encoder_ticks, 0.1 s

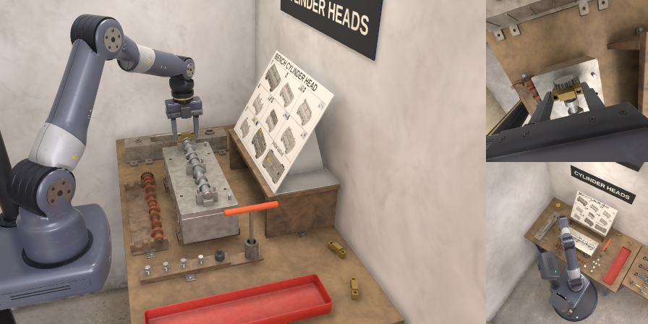R joints -45 45 68 0 67 -46, 436 378 153, 0 0 -100, 100 2 0, 56. Torso joints 545. Base. Camera 284 -941 793, 22 84 -49, 97 -26 -1
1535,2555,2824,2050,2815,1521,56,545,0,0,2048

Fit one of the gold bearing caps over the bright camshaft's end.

1535,2557,2825,2050,2813,1520,45,545,0,0,2048
